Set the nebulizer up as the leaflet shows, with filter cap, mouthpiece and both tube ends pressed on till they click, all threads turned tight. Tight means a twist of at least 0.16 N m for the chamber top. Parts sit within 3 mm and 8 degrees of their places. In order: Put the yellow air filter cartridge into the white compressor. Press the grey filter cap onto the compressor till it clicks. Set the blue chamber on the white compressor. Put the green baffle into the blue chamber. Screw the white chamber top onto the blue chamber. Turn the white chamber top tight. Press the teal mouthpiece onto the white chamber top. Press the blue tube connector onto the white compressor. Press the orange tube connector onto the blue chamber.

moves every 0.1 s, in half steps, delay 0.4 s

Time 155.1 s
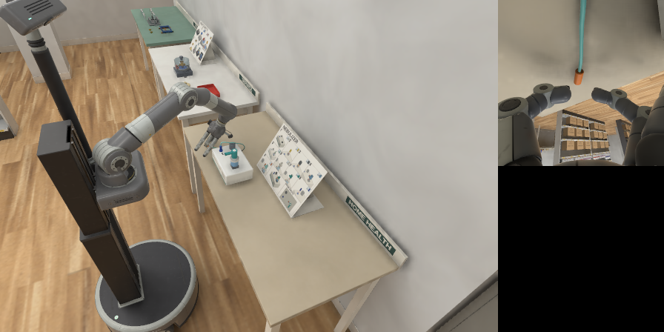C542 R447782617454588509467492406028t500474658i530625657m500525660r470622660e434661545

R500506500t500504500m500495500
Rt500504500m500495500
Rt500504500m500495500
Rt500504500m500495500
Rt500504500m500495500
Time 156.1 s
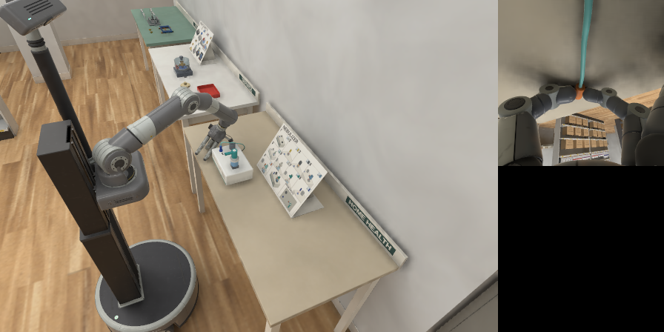C542 R447788617453588509467493406008t500481658i530625657m500512661r470622660e436667546

Rr500501499
Ri500497502
Rr500504497
hold
hold
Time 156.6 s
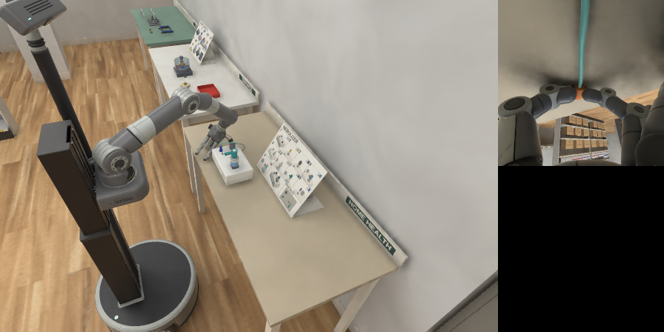C542 R447788617453588509467492406007t500481658i530623659m500511660r470616664e436667546

R498486502
R500468502
R502438498502502500500m500494497
R503414492500504500500t500504498i500503497m500493497r500499500e496438472
R507396483500506500500t500505497i500502498m500492496r500498502e493426464
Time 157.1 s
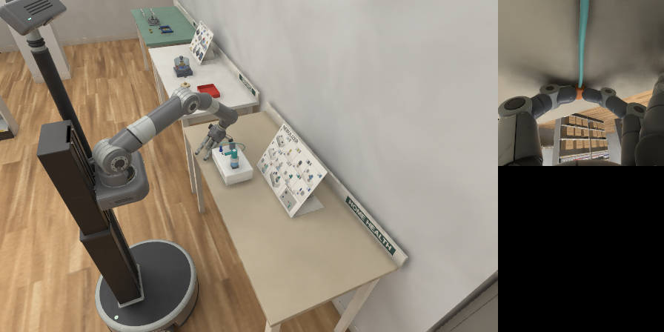C542 R447788617453588508468491406007t500482658i530619662m500511660r470620662e436668546

R512390471500510502500t500506497i500502499r500497502
R519392458500510502500m500491495r500494504
R526398446498510498500t500507497m500490495r500495503
R529406438491510485500t500507496m500489494r500495503
R527412434481508467500t500508496m500488494r500496502
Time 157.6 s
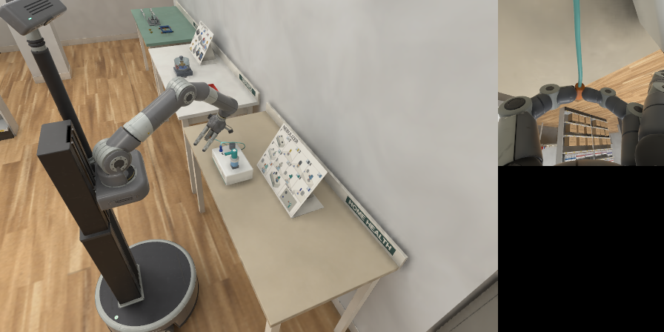C542 R449766615454588511463493407006t500482658i530613667m500511660r470618662e434653540

R527422430472506450500m500487493r500497502
R532434425465502436500t500509495i500499500
R538454425461500431500i500499501m500486492r500499501e398444500
R543476427461498433500i500498502r500498501
R534494447470498448500t500510494i500495503m500485491r500498502
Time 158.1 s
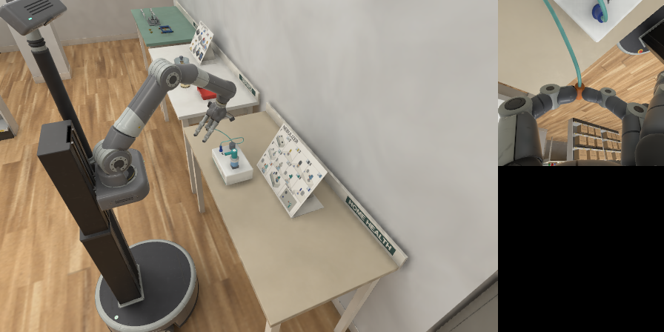C542 R456740598472596508453493412006t500482658i530616664m500511661r470611667e423628528

R520502472479498467500i500498501m500484490r500498502
R515508481484498477500t500511494i500499501m500483490r500498502
R513512481487498481500t500511493i500495503m500483489r500497502e466508531
R511512481489498483500t500512493i500494504m500482489e447512544
R511508483491498481500i500496503r500497502e434518551
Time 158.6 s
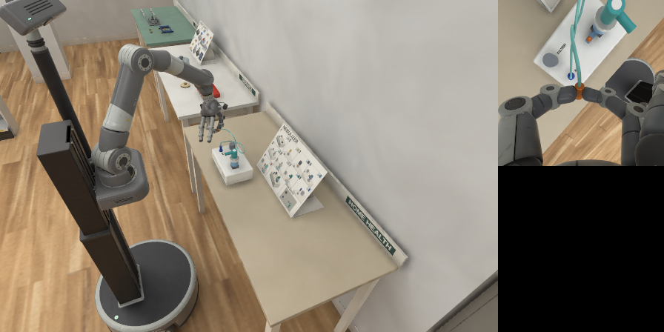C542 R466732580524595480450494414006t500482658i530612667m500511661r470609669e399614527

R513508483489500481500t500513493i500494503m500481488r500496502e430526553
R513510481489500481500t500513492i500496502m500480487r500496502e428536558
R516518479486498477500i500498501e415550569
R520522474486498473500t500514491i500496502m500479486r500496502e406570579
R522524474486498471500m500478485e406588579
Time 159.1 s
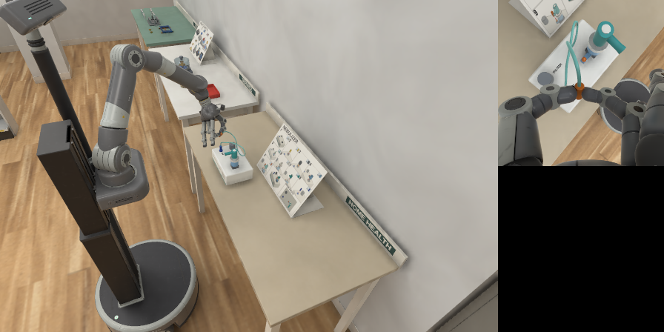C542 R470734575539587471450494413006t500482659i530608670m500511661r470606671e387617537

R522526472484498471500t500515491i500496502m500477485e409604573
R522530472484498473500t500515490i500497501m500477484r500498501e419616566
R524536476486498475500t500516490m500476484e430624559
R524540478486498475500t500515491i500497501m500477485r500498501e446634552
R525544480488498479500t500516490i500497501m500475483r500497501e459626539
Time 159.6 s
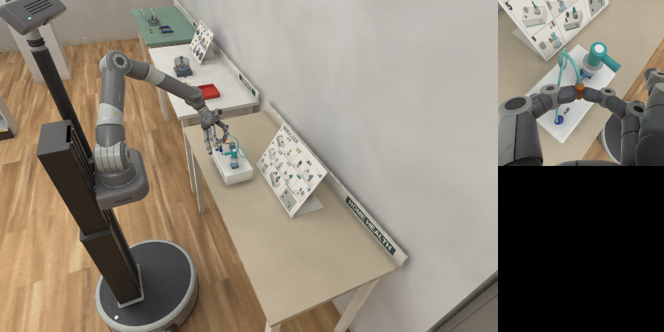C542 R476740568559571461450494414006t500482659i530601673m500511661r470600674e364633555

R521546486491498485500t500517489i500497501m500474482e476610528
R516540493495498490500t500516490i500497501m500476484r500497501e487582517
R510528497t500513492i500496502m500480487r500497501e495548508
R506514498500500500500t500511494m500483490r500497501e500522504
Rt500509495m500486492
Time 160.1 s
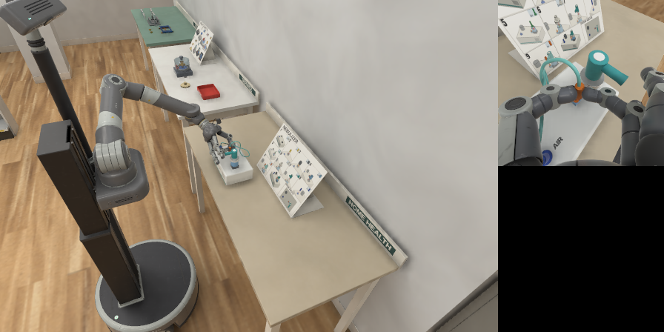C542 R483750562573551454450494414006t500482659i530597675m500511661r470597676e348666571

R500502498r500499500
Ri500501500r500501500
hold
hold
R500504500498500496500
R500510500496500494500e484538501
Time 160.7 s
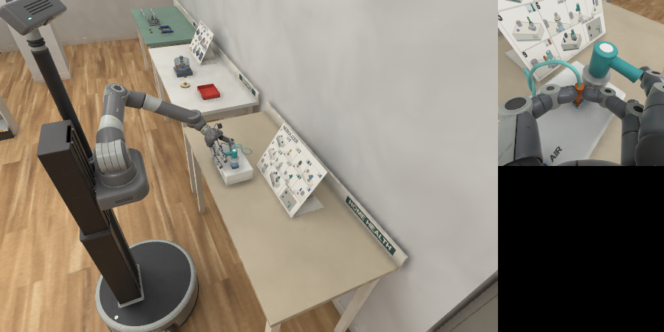C542 R485755561575548454450495414006t500482659i530593677m500511661r470593677e347679573

R500510500496500496500e486540501
R500510500e492526501
R500510500e496516500
R500510500e498512500
R502510500e498512500
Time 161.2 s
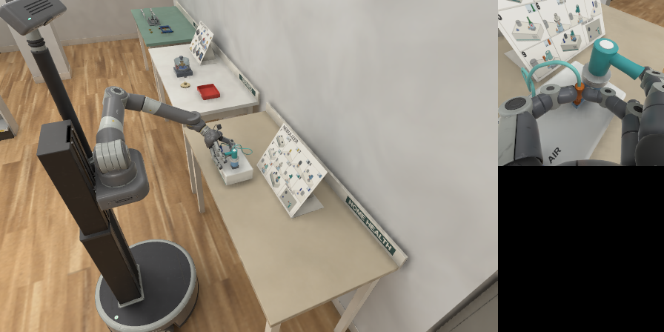C542 R485756561576545453450494414006t500482659i530594677m500511661r470594677e345683573

R502508500e498512500
R500506500t500510494m500485491
hold
Rt500512493m500482489
Rt500513492m500479487
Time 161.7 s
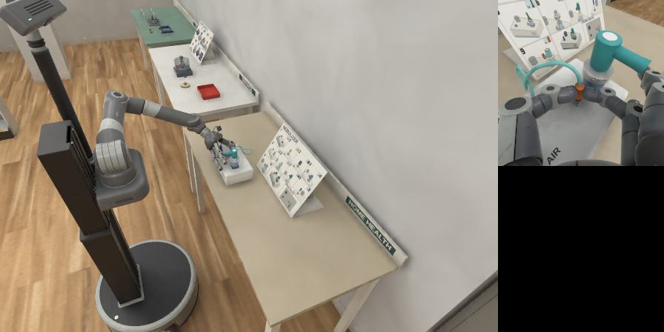C542 R485759561576545453450494414006t500482659i530594677m500511661r470594677e344688574

R500504500t500516491m500476484
R500508500t500517489m500474482
R500512500t500518489m500473481
R500512500
R500512500
R500514500
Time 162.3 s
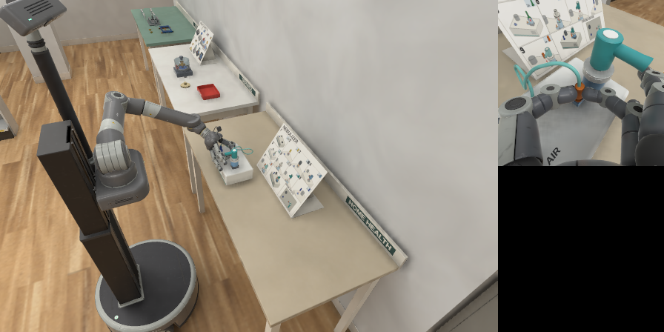C542 R485759561576545453450494414006t500482659i530594677m500511661r470594677e344689574

hold
R500514500
R500516500
hold
R500510500
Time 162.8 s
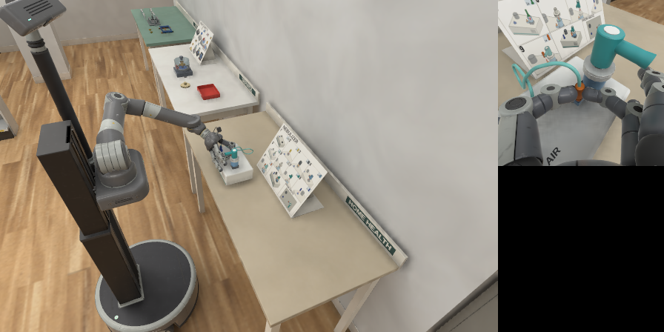C542 R485760561576545453450494414006t500483659i530594677m500511661r470594677e344690574

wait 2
R500508500t500517489i500502499m500474482r500502499
R500504500t500509493i500512494m500485489r500512494
Rt500499498i500524486m500501496r500517491e498512500
Rt500494500i500520488m500509499r500522487
Rt500493501i500516489m500511500r500518488
Rt500493500i500510492m500511501r500513490
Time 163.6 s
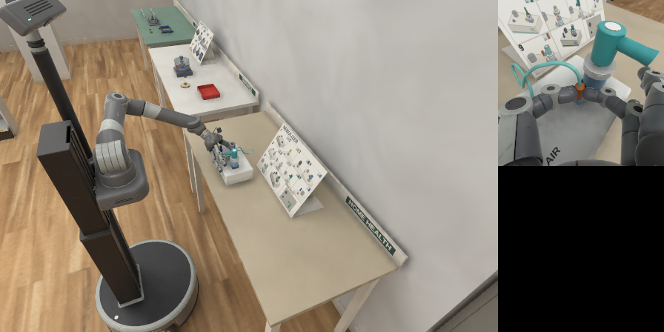C542 R485761561576545453450494414006t500483659i530594677m500511661r470594677e344691574

Rt500495500i500508493m500504501r500507494
Rr500505496
hold
R494496502i500504496m500499500
R483490509e477514494
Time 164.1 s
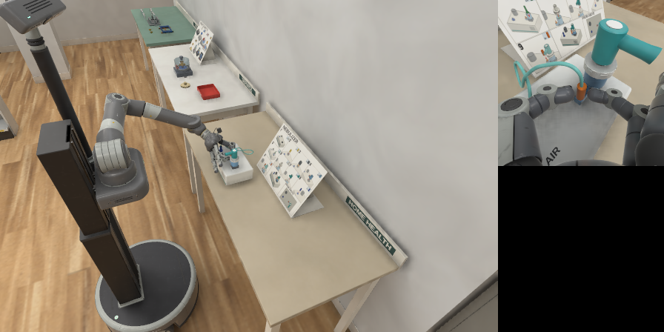C542 R485762561576545453450494414021t500477658i530620661m500521660r470620661e344692574

R469476518t500501500e457524487
R454456528i500503497
R452430530505500508500t500502500i500503497e450482482
R462408523514502525500e479430488
R473404516521504539500e509384491
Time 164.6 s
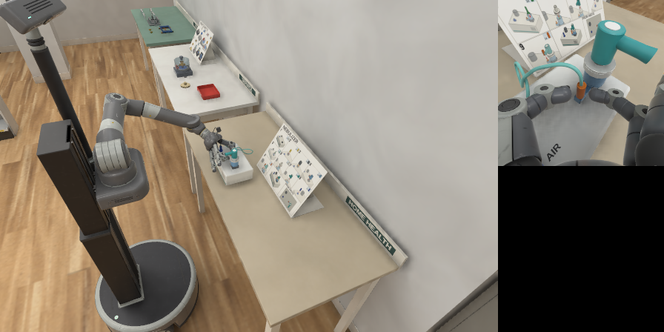C542 R483761562576546453450494414024t500474658i530621660m500521660r470624657e342692573

R481412511523504542500t500501500i500503497e535374491
R483426511521504537500e535394487
R479446514514502525500e525424486
R481466513509502515500i500503497e509454487
R485484509e502482494
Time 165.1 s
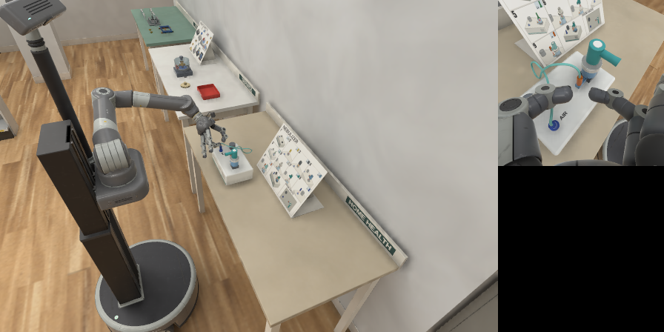C542 R472741569566561458450494413022t500476658i530620661m500521660r470625657e334679569

R492496505i500503497e498496498
Ri500506494
hold
hold
R500500500
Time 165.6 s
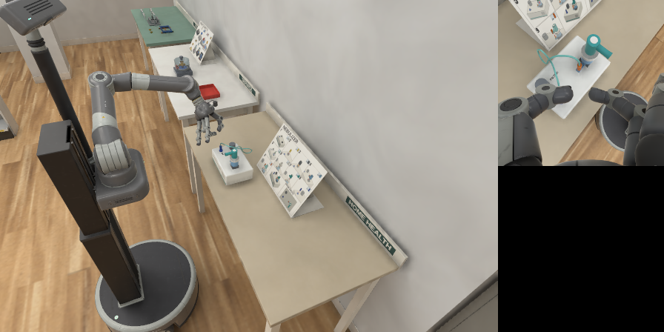C542 R467729572551579465450495414022t500476658i530619662m500521660r470625657e338661566

R496500502t500493500m500508500
R488498507498500498500t500485503m500516504
R475496516498500496500t500485504m500516505
R458494529498498494500
R450494534495498492500
R450494532495500492500
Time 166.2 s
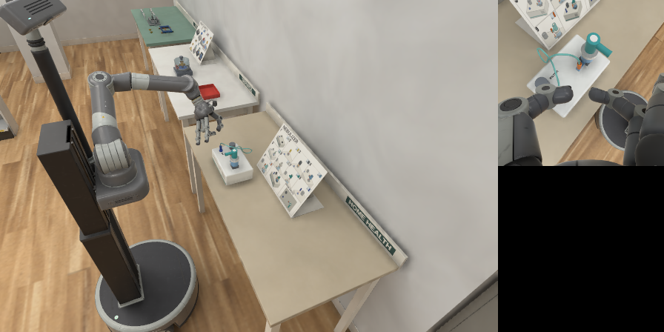C542 R466729573551579465450494414022t500476658i530619662m500521660r470625657e338661566

R456496529496500494500
R466496523496500494500
R475498518
R483500511
R492498505498500500500t500499500
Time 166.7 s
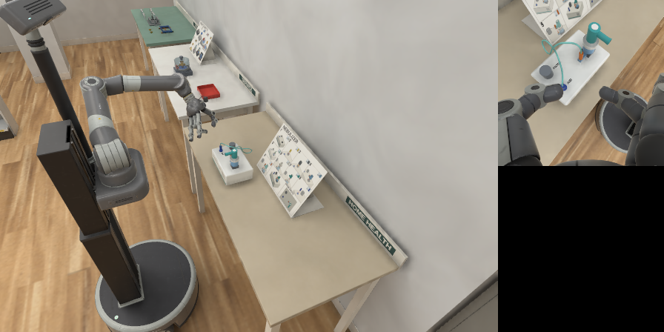C542 R455727580556574463450495413053t500461662i530619662m500538665r470625657e328667563

hold
R500500500500500500500t500499501
hold
hold
hold
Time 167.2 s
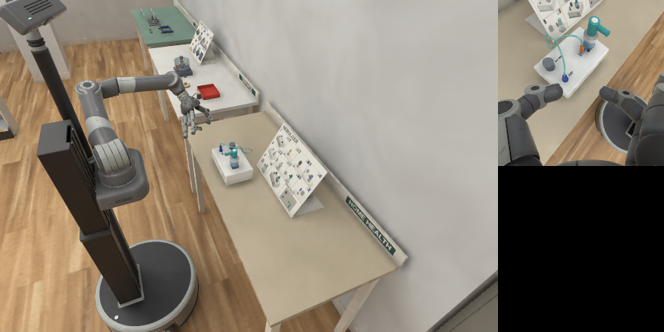C542 R449727585558572461450494413054t500461662i530619662m500538665r470625657e323670562

hold
hold
hold
hold
hold
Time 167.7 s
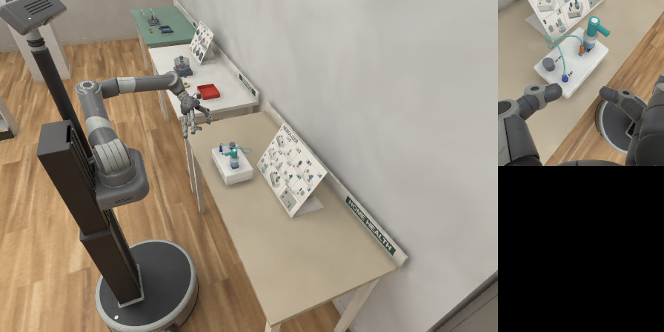C542 R448727585558572461450494413055t500460663i530619662m500538665r470625657e323670562

hold
hold
hold
hold
hold
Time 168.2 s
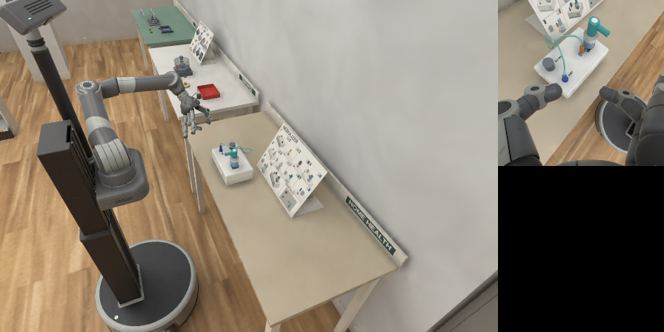C542 R448727585558572461450494413055t500460663i530619662m500538665r470625657e323670562

done
